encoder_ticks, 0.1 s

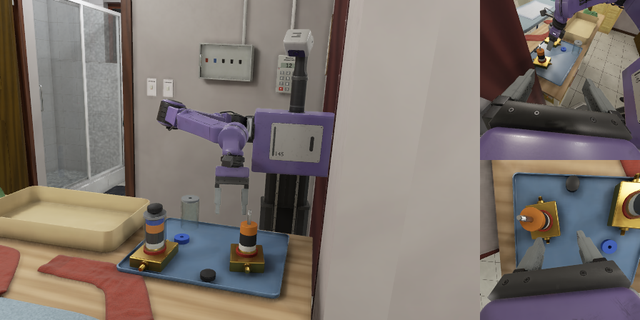R joints 113 53 69 107 -68 -83 -108, 557 -211 142, 33 4 -94, 10 -99 0, 64. L joints 163 82 43 133 -24 -56 158, 391 131 339, 26 -83 -49, -97 -24 -9, 94. Torso joints 785. Base. Camera 1495 -147 521, -97 -5 -24, -6 100 5
3329,2646,2834,3262,1274,1100,825,64,3903,2985,2535,3558,1778,1405,3840,94,785,0,0,2048

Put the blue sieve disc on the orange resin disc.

3306,2750,2812,3298,1244,1108,781,64,3904,2987,2535,3557,1777,1403,3842,94,785,0,0,2048
